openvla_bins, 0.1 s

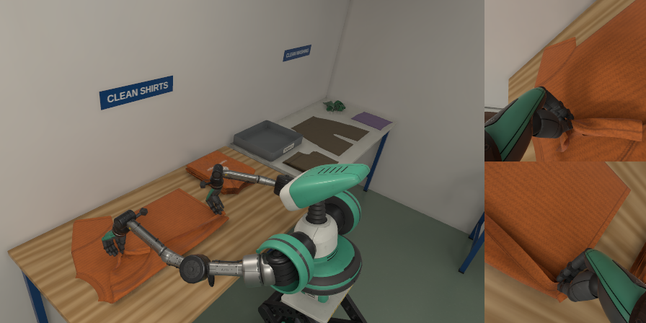R -120 255 1738, 40 91 7, -67 24 70, 0, tips 15 39 125, 23 51 126, 5 52 126, -13 47 121, -28 49 109. L -506 369 1437, 4 92 40, 83 19 -53, 0, tips 14 -40 125, 23 -51 126, 4 -51 126, -12 -47 122, -28 -48 109. Base. Camera 1964, 11 -85 -51

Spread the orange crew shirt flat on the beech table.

128 128 128 128 128 128 0 128 128 128 128 128 128 128 128 128 128 128 128 128 128 128 126 130 131 130 127 129 0 128 128 128 128 128 128 128 128 128 128 128 128 128 128 128 128 128 128
